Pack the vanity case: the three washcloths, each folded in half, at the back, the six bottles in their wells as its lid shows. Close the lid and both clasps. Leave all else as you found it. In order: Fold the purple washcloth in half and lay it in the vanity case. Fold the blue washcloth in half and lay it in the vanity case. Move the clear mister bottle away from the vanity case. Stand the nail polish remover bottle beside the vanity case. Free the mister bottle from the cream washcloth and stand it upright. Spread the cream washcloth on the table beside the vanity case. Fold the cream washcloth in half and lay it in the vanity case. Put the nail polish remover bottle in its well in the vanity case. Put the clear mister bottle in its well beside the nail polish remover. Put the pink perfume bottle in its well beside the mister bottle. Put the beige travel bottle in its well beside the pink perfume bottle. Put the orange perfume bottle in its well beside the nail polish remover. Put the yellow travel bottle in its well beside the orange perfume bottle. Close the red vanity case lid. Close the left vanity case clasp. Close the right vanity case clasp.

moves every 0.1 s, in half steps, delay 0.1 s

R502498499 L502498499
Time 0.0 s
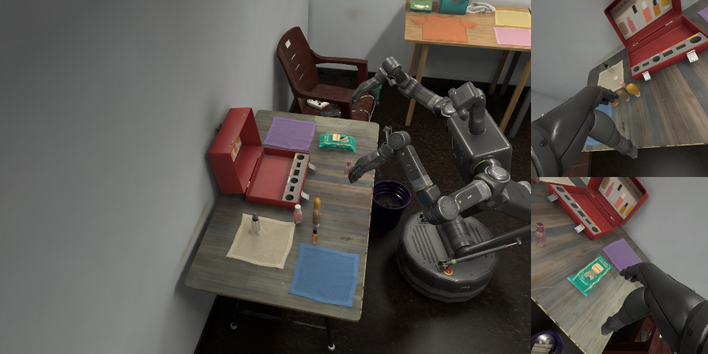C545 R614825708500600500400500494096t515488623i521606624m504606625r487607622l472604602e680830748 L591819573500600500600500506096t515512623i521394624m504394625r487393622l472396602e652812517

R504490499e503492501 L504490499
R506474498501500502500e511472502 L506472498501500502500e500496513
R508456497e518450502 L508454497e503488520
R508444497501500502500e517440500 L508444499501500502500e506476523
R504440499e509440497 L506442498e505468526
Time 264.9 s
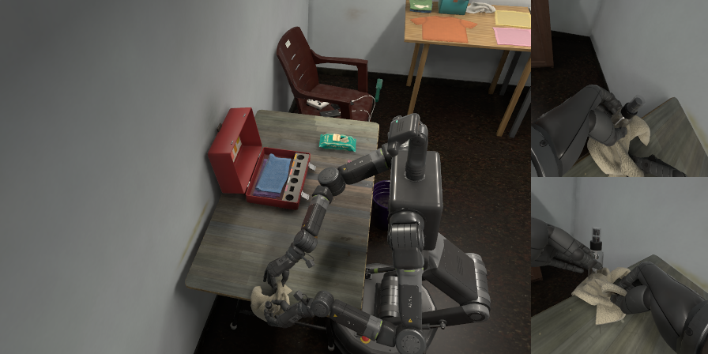C545 R498876477490594468406481473000t519540624i522555627m504546624r488547621l473585610e557825572 L491872454437541566551458575027t509474624i520434625m504431626r487433622l473436609e607848412

hold
hold
Lt504458481m500514495r500503500
hold
hold
R498502518
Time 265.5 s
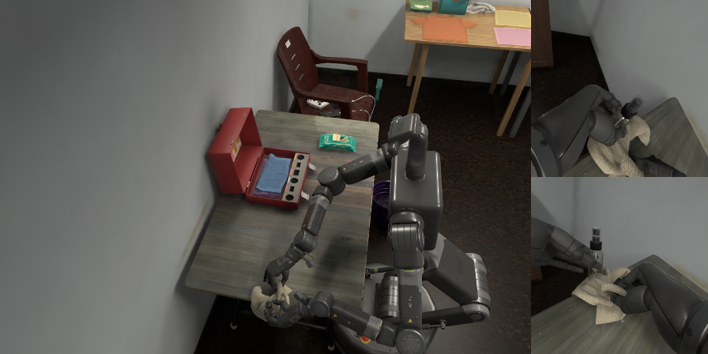C545 R498876477490594468406481473000t519540624i522555627m504546624r488547621l473585610e558825572 L491871454437541566551458575027t508474624i520434625m503431626r487433622l473436609e607848412

R496502520
R495502521
R493502523
R493502522 Lt504459481m501514495r501504499
R493502522
R493502523
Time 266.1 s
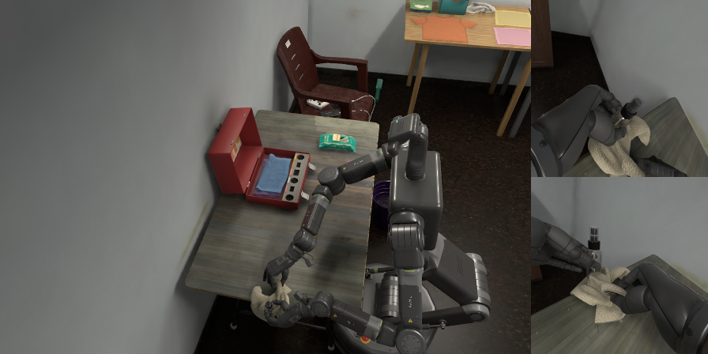C545 R497876478490594468406481473000t520540624i522555627m504546624r488547621l473585610e557825573 L491871454437541566551458575027t508474623i520434625m504431626r487433622l473436609e607848412

R491502524
R491502524
R490502525
R490504527
R490504527
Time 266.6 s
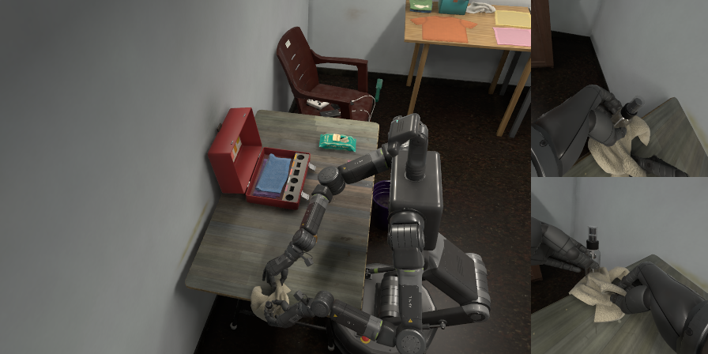C545 R496876478490594467406481473000t520540624i522555627m504545624r488547621l473585610e557825574 L491871454437541566551458575027t508475623i520434625m504431626r487433622l473436609e607848412

R490504527
R489504529
R487504530
R487504530
R487504530
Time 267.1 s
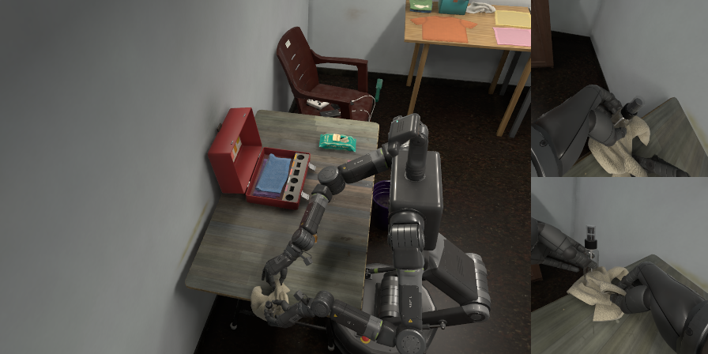C545 R496876479490594467406481473000t521540624i523555627m504544624r488547621l473585610e557825574 L491871454437540566551458575027t508475623i520434625m504431626r487434622l473436609e607848412

R488504532
R486504532
R486504532e494490508
R486504532m501491495
R486504532
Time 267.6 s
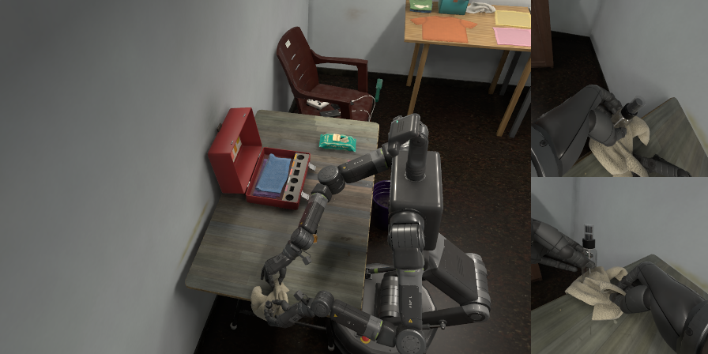C545 R495876480490594467406481472000t522541624i523556627m504543623r488547621l473585610e557824574 L491871454437540566551458575027t508475623i520434625m504431626r487434622l473436609e607848412

R488504532
hold
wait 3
Lt503458481
hold
R488504527
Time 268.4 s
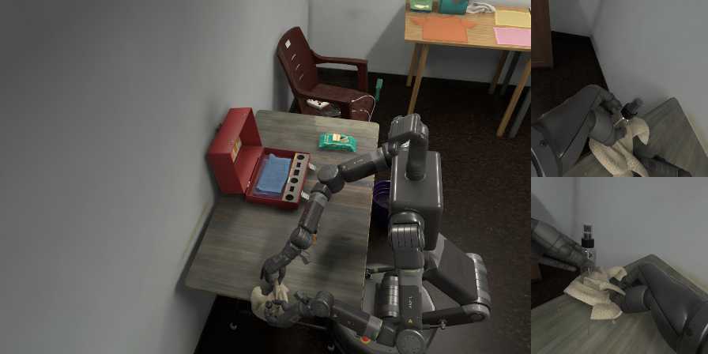C545 R495876480490594467406481472000t523541624i523556627m505542623r488547621l473585610e557824575 L491871454437540566551458575027t508475623i520434625m504431626r487434622l473436609e607848412

R488504521
R489502517
R490502514
R491502511
R493504509
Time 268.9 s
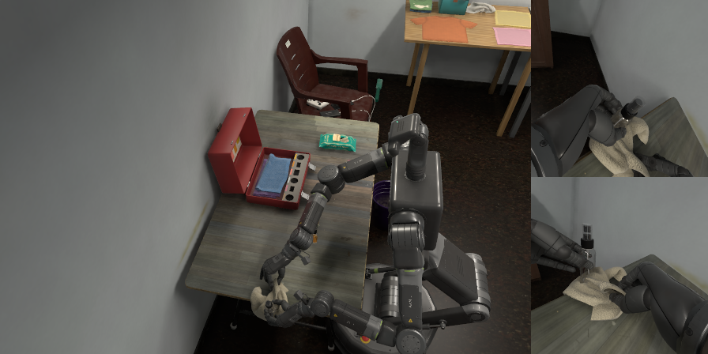C545 R494876480490594468406481473000t523541624i523556627m505542623r488547621l473585610e557824573 L491871454437541566551459575027t507474623i520434625m504431626r487433622l473436609e607848412

R491504505
R492502503
R496502501502502499500 L500504500
R497502499 L499502498
L499500496
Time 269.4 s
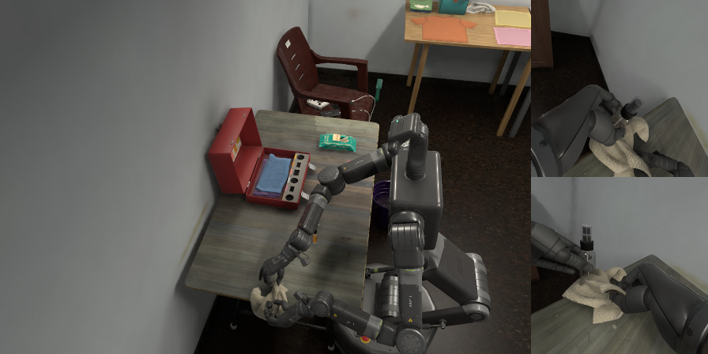C545 R493876479490594468405481473000t523541624i522556627m505542623r488547621l473585610e557823571 L491871454437541566551458575027t507474623i520434625m504431626r487433622l473436609e607847412

L499498496
L499496496e497490491
L499492498
L500488500
L499486498
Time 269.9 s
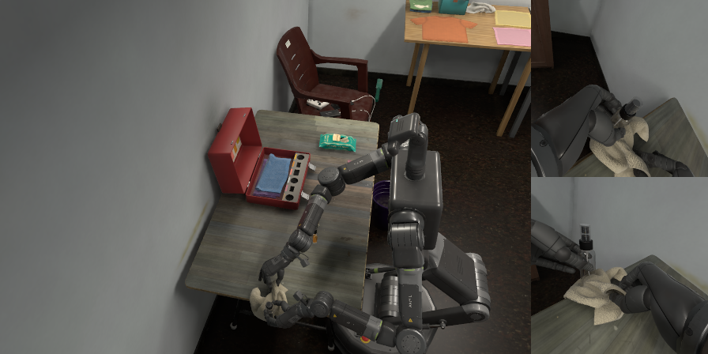C545 R493876478490594468405481473000t523541624i522556627m505541623r488547621l473585610e557823570 L491870454437541566551458575027t505474623i520435625m504430626r487432622l473436609e606846411

R499502504 L499486498
L500486500t508459482r500506498
L500486500
L500486500
L501488502
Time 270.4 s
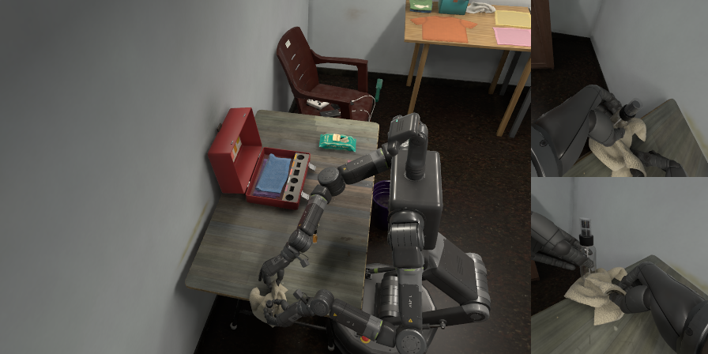C545 R493876478490594469405481473000t523541624i522556627m505541623r488547621l473585610e557823570 L491868453437541566551458575027t505474623i520435625m504430626r486432622l473436609e606845410

L501488502
L500486500
L502486499
L503486501t509459482
L501488502
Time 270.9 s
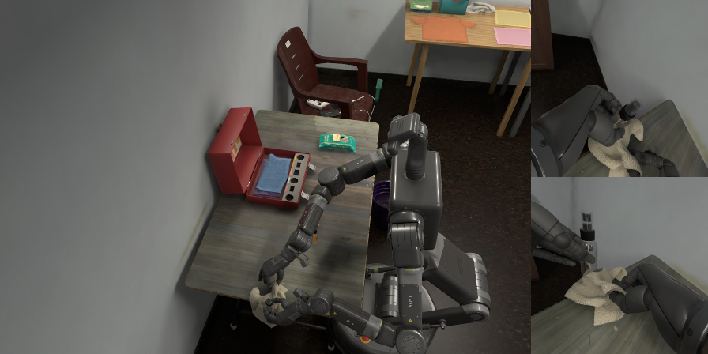C545 R493876478490594468405481473000t523541624i522556627m505541623r488547621l473585610e557823570 L491865453437541566551458575027t505474623i520435625m504430626r486432622l473436609e605844409

L500490500
hold
hold
Lt510459482
hold
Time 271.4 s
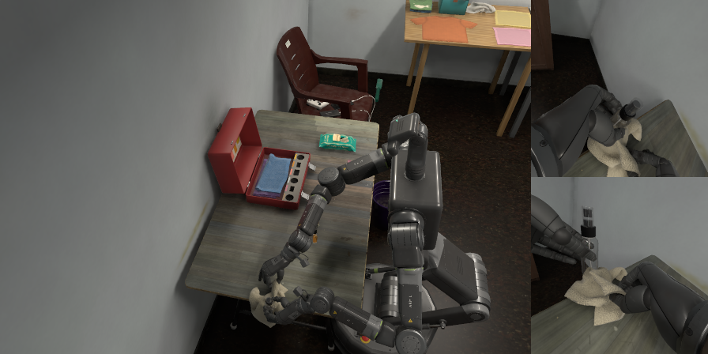C545 R493876478490594468405481473000t523541624i522556627m505541623r488547621l473585610e557823570 L491864454437541566551458575027t505474623i520435625m504430626r486432622l473436609e605844409

hold
hold
hold
hold
hold
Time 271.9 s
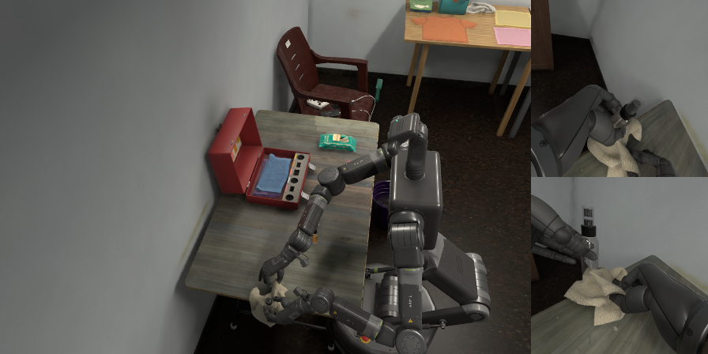C545 R493876478490594468405481473000t523541624i522556627m505541623r488547621l473585610e557823570 L491864454437541566551458575027t506474623i520435625m504430626r486432622l473436609e605844409

hold
L500498500500500500500
L500496500502500499500
L500494500506500498500
L502494499510500499500
L502494499514500497500
L500492500516500499500
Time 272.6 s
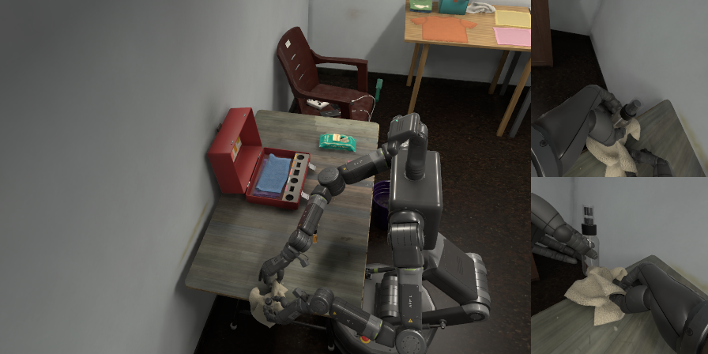C545 R493876478490594468405481473000t523541624i522556627m505541623r488547621l473585610e557823570 L491863454437538568551454573027t506474623i520435625m504430626r486432622l473436609e605843408

L497490499516500499500e501486489
L499490498518500498500
L500488500518500498500t510459482r501505499
L500490500518500498500
L498490501518500498500
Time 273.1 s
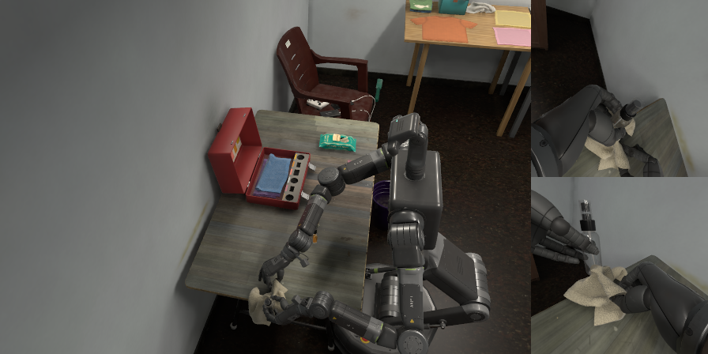C545 R493876478490594468405481473000t523541624i522556627m505541623r488547621l473585610e557823570 L490861454437528573550443565027t506474623i520435625m504430626r486432622l473436609e605841407

L498490501518500498500
L501490502518500498500
R499504504 L501490502521500499500
L499490503521500499500
L499490503518500498500
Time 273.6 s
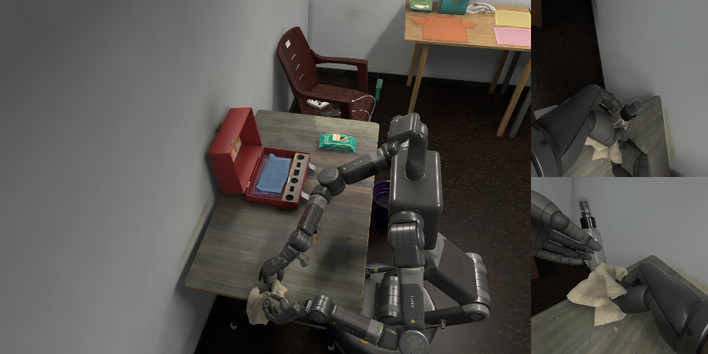C545 R493876478490594468405481473000t523541624i522556627m505541623r488547621l473585610e557823570 L490860454438516577548430553027t505474623i520435625m504430626r487431622l473436609e606840406

L499490503518500498500t512459482m500515494e499486490
L499490503519500500500
L501490502516500499500
L501490504515500499500t514459482
L501490502511500501500
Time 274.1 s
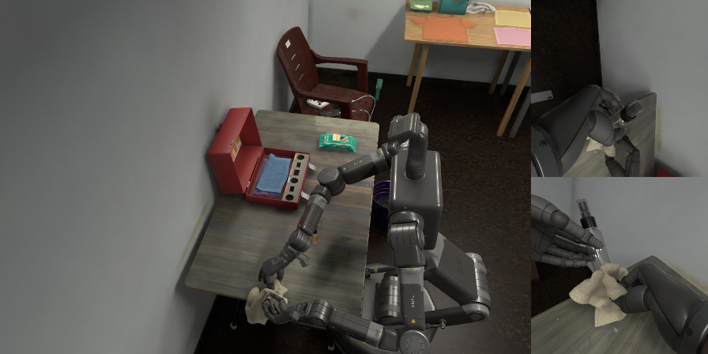C545 R493876478490594468406481473000t523541624i522556627m505541623r488547621l473585610e557823570 L489859455438507578546423544027t504474623i520435625m504429626r487430622l473436609e606839405

L501490502
L499490503504500501500
hold
Lt516459482
hold
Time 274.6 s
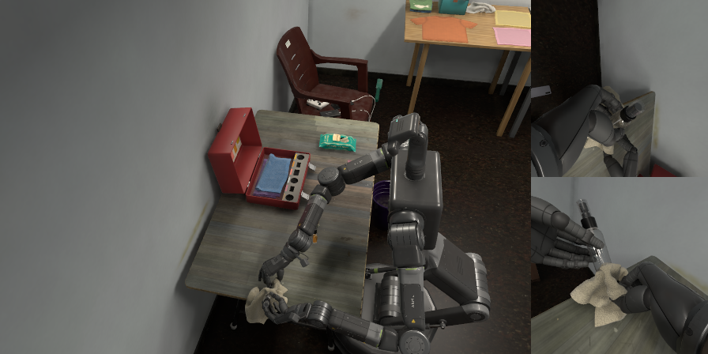C545 R493876478490594468406481473000t522541624i522556627m505541623r488547621l473585610e557823570 L489858455438504578546421541027t504474623i520435625m504429626r487430622l473436609e606839405

hold
L502490499
L501488497
L501488497
L501488496
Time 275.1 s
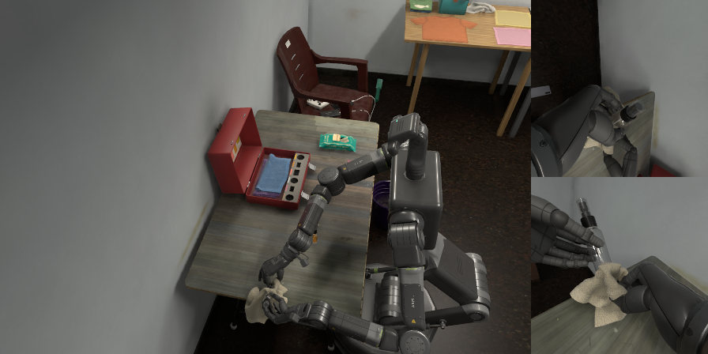C545 R493875478490594468406481473000t523541624i522556627m505541623r488547621l473585610e557823570 L489858455438504578546421541027t505474623i520435625m504429626r487430622l473436609e606839405

L501488496
L499486496t517459481
L499486496
L499486496
L501484496
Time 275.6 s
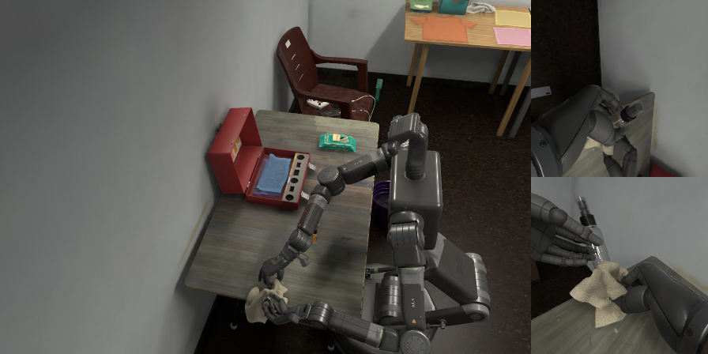C545 R493875477490594467406481473000t523541624i522556627m505541623r488547621l473585610e557823570 L489857454438504578546421541027t505474623i520435625m504429626r487430622l473436609e606838404

L500484494
L498484494
L498484494
L500482494
L500482494t518458481m500516494
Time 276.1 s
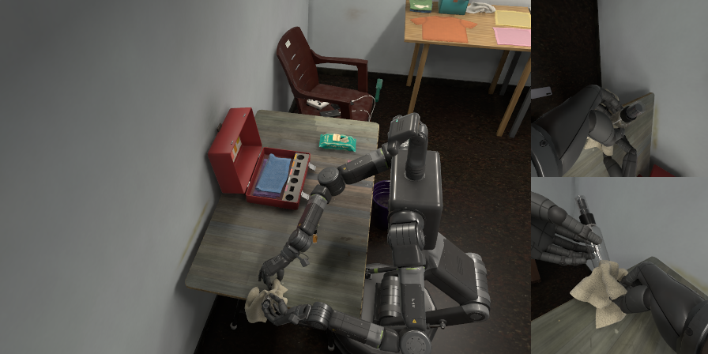C545 R493875477490594467406480473000t523542623i522556627m505540622r488547621l473585610e557823570 L489857452438504578546421541027t505474623i520435625m504429626r487430622l473436609e606837404

L498482494
R500514513 L497482492
L499482492
L499482492
L497480492
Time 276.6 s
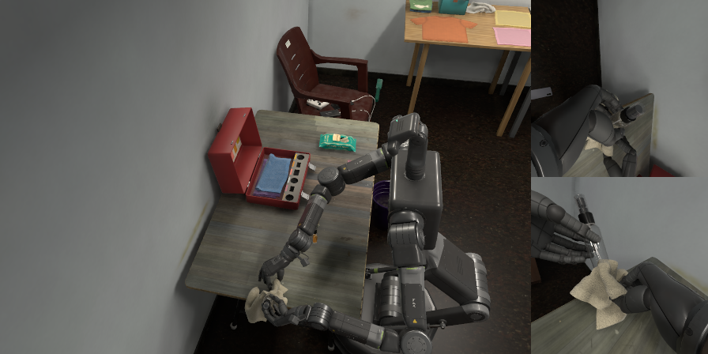C545 R493874477490594467406480473000t523542623i523556627m505540622r488547621l473585610e557823570 L489856451438505578546421541027t505474623i520435625m503429627r487429623l473436609e606836403

L497480492t520458481r500508498
L497480492t514459481i500521492m501517494r501509497
L499478492
L499478490r502508498
L497480491t517459482r501508498
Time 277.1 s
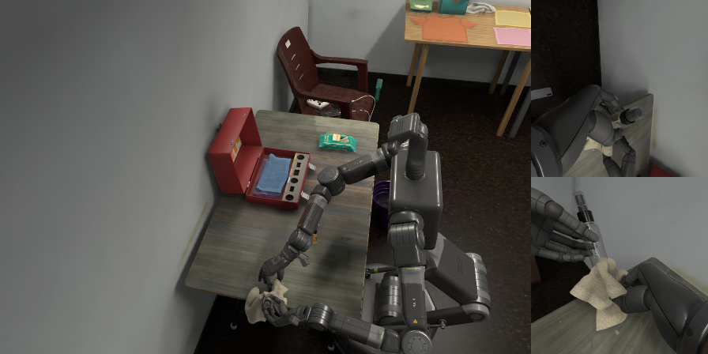C545 R493874477490594466406480473000t523542623i523556627m505538621r488547621l473585610e557823570 L489855451438505578546421541026t501473622i520436625m504428627r487427622l473436609e606835403

L497480491
L497480491r501508498
L499480490
R501498502500500500500m500497498 L501498504500500500500
L501498504r500507498
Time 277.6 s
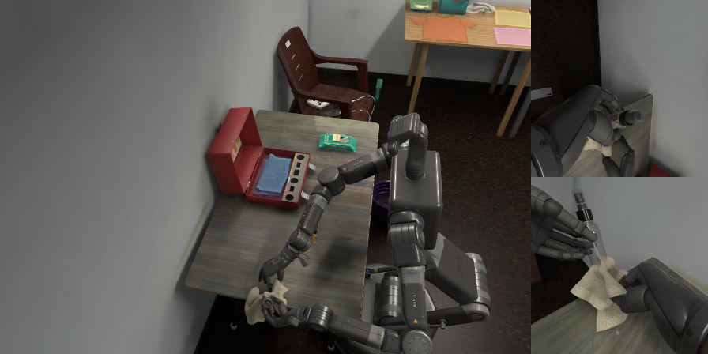C545 R493874476490594466406480473000t523542623i523556627m505538621r488547621l473585610e557823570 L489854450438504578546421541025t499472622i520436625m504428627r488426622l473436609e606835402

hold
L502494499
Lt515459482m500517494r501504499
R502504506
hold
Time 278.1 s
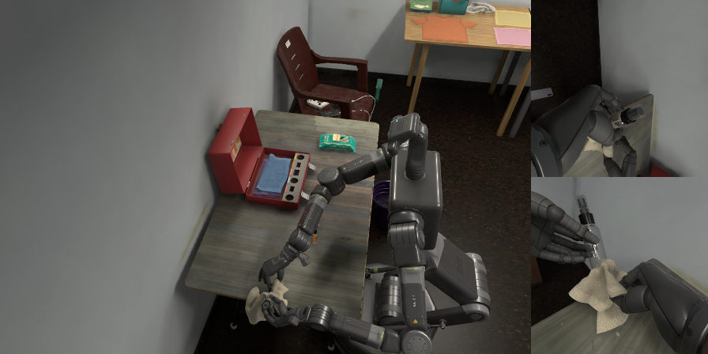C545 R493873476490593466406480473000t523542623i522556627m505538621r488547621l473585610e557823570 L489855450438505578546421541026t502473622i521436625m504428627r488427621l473436609e606835402

R502504506
hold
R503498501500500500500 Lt514460482r500504500
hold
hold
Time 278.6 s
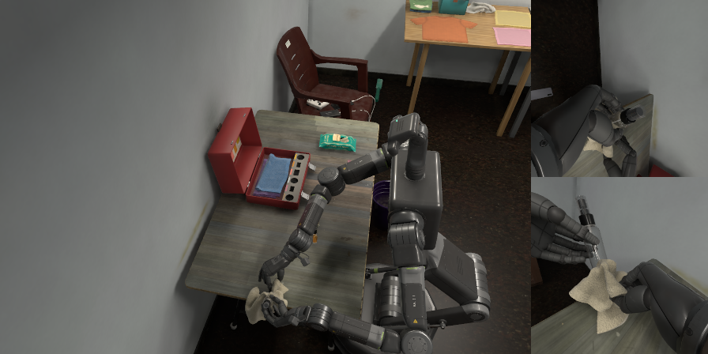C545 R493873476490593465406480473000t523542623i522556627m505538621r488547621l473585610e557823570 L489855450438505578546421541026t501473622i521436625m504428627r488427621l473436609e606835402

hold
hold
R503498501500500500500
hold
Lt514460483r501505499
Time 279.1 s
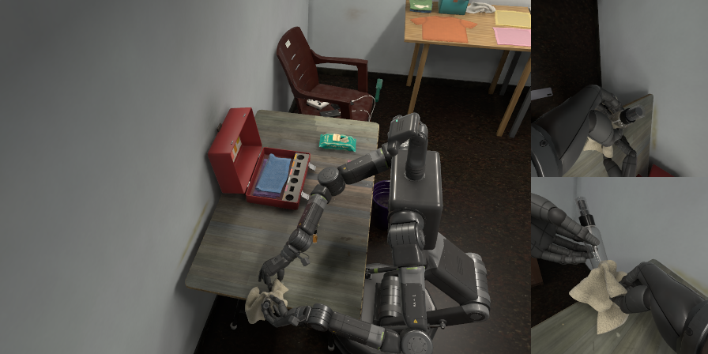C545 R493872475490593465406479473000t522542623i522556627m505538621r488547621l473585610e557823570 L489855450438505578546421541026t501473622i521436625m504428627r487427622l473436609e606835402

hold
Rt499537477i496468484
Rt498529483i497474488m500504500r499505501l500499500
Rt494503497i499499499m499522505r499519502
Rt493476502i500519499m499541507r499527502 Lt513460483
Rt493469502i500523498m499534505r500527500l500499499
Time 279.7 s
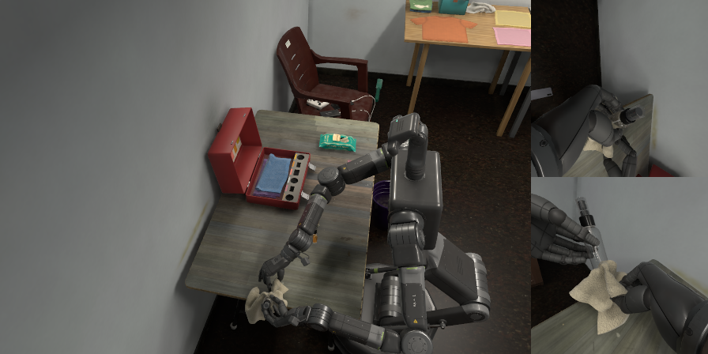C545 R493872475490593465406479473000t521542622i521560628m505548622r487559623l472584610e557823570 L489855450438505578546421541026t501473622i521436625m504428627r488427622l473436609e606835402

Rt495470501i499522497m500520500r501513499
Rt499487499i499510498m500509498r501505498
Rt500497500i500502500r501504499
Rt500501500m500503500
Lt512460483
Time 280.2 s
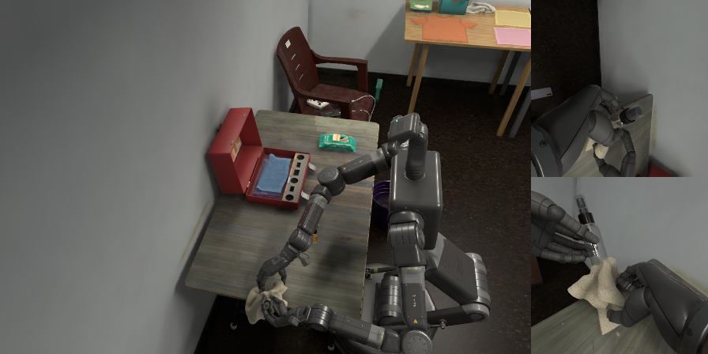C545 R493873476490593465406480473055t515511624i521582625m504581625r488579622l472583609e557823570 L489855450438504578546421541026t501473622i521436625m504428627r488427622l473436609e606835402

Rt500501500
hold
hold
hold
hold
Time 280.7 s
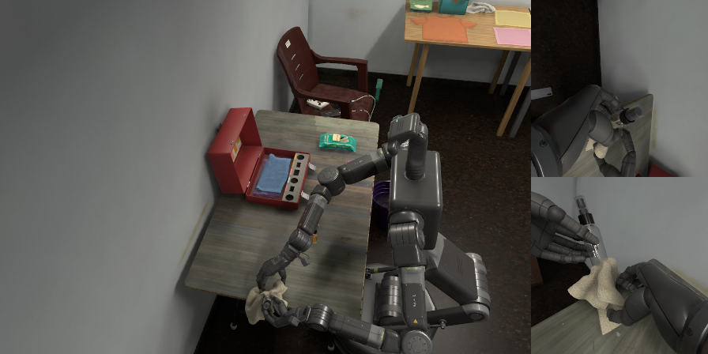C545 R493873476490593465406480473053t515513624i521581626m504581625r488581622l472583609e557823570 L489855450438504578546421541026t500473622i521436625m504428627r488427622l473436609e606835402

Lt511461483m501517494
hold
hold
hold
Le503516509
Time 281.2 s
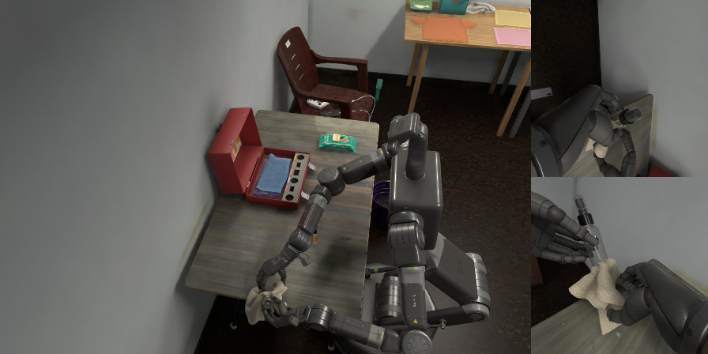C545 R493873476490593465406480473053t515513624i521581626m504581625r488581622l472583609e557823570 L489855450438504578546421541025t499472621i521436624m505428627r488426622l473436609e606835402

Le507538525
R501496502 Le506550536
Le504550541
R501498504 Le502548542
R503500508 L501498504
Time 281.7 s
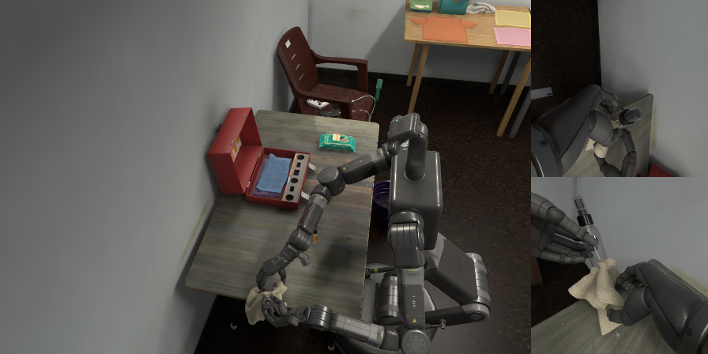C545 R493873476490593465406480473053t515513624i521581626m504581625r488581622l472583609e557823570 L489854450438504578546421541025t498472621i521437624m505428627r488426622l473436609e607847411

R503502514502502499500 L502500506
R502492518504502499500 L501496504496502499500
R503480520504502499500 L500490500492504501500
R502468523503502497500 L498482494487506500500t514461484
R501462527505502496500 L495476493485506499500
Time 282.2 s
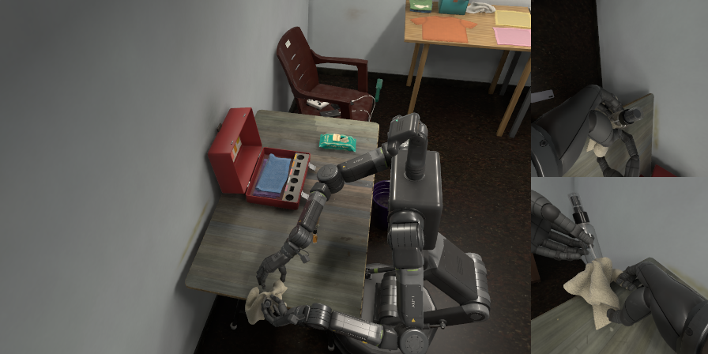C545 R493871479490594468405481474053t515513624i521581626m504581625r488581622l472583609e556822573 L489854450440507579547423543025t498472621i521437624m505428627r488426622l473436609e607847411

R502460531507502495500 L495474491483508500500
R503460533507502495500 L495476491483508500500
R501462534505504496500 L494476489483508500500
R501462534505504496500e491470522 L495476491483510500500
R501468534505504496500 L495480493479510501500
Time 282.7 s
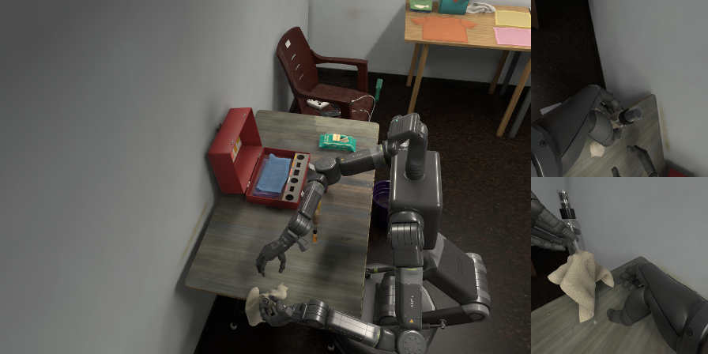C545 R493861488493596473404486475053t515513624i521581626m504581625r488581622l472583609e554816579 L487849448446520581550430551025t499472621i521436624m505428627r488426622l473436609e602840406

R503472533504504499500 L495482493477512500500
R502474535502504499500 L494482496475512500500
R502476535501504497500 L494484496475512500500
R502478535501504497500 L497486497475512500500
R502478535502504499500 L496486495475512500500
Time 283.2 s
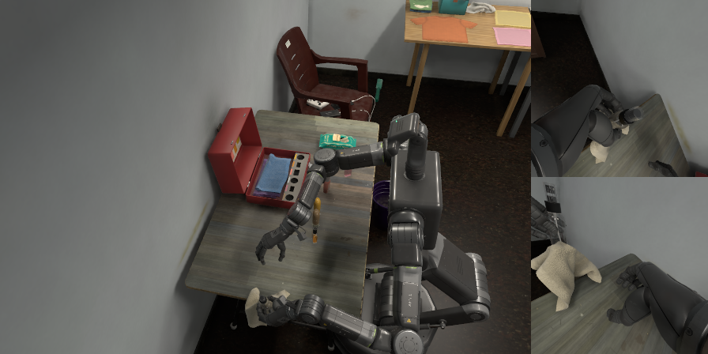C545 R493854498494597476403489479053t515513624i521581626m504581625r488581622l472583609e553811588 L486846446455540580556443560025t499472621i521436624m505428627r488426622l473436609e596829400

R502478535502506499500 L496486495476512498500t515461484m499517494
R502478535501506497500 L497484497476512498500
R503478533501504497500e499482522 L497486497475512500500
R502478535502504499500e500480523 L497486497475512500500
R502478535502504499500 L497486497475512500500
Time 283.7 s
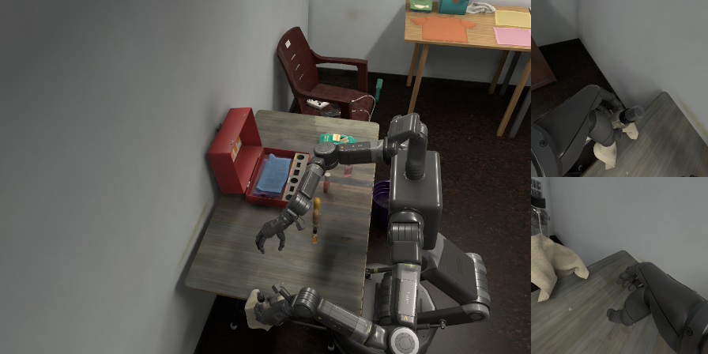C545 R493849507494597477402490483053t515513624i521581626m504581625r488581622l472583609e553807595 L485843444464558573563457565025t500473622i521436625m505428627r488427622l473436609e590819396

R502480535501506497500 L497486497475512500500
R502480531501506497500 L498490501477512500500
R502482529502504499500 L499492504477512500500
R502484525502504499500 L503496508475512500500
R502486525501504497500 L504500511474512498500
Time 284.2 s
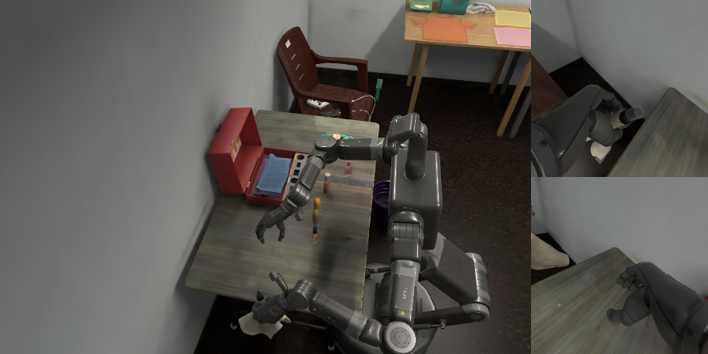C545 R493844515494598479401492488053t515513624i521581626m504581625r488581622l472583609e554805601 L484843444472574562570472565025t500473622i521436625m505428627r488427622l473436609e585808394

R503486522499504498500 L505506515474512498500
R504488518 L505508515477512500500t513460483
R504492518500504500500 L507512519477512500500
R503492516502504499500 L507512519475512500500
R503490516501504497500 L507510519475512500500
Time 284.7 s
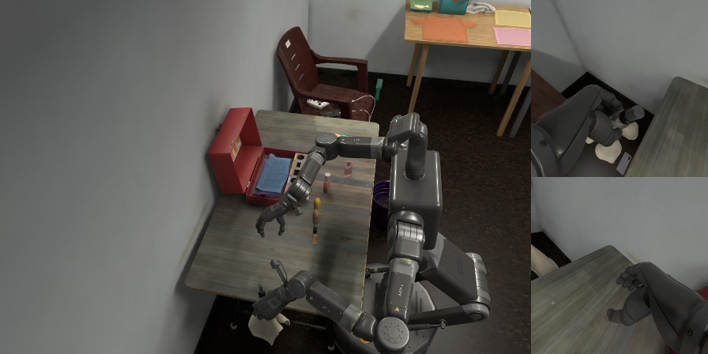C545 R493842519495598479401493491053t515513624i521581626m504581625r488581622l472583609e554804604 L485846447479585548576484563025t500473622i521436625m505428627r488427622l473436609e581806395

R503488516499504498500 L507510521475512500500
R502490518 L507510521477512500500e482536517
R502490518500504500500 L507510521477512500500e481534519
R502490518 L507512519474512498500
R503490516500504500500 L508512518474512498500
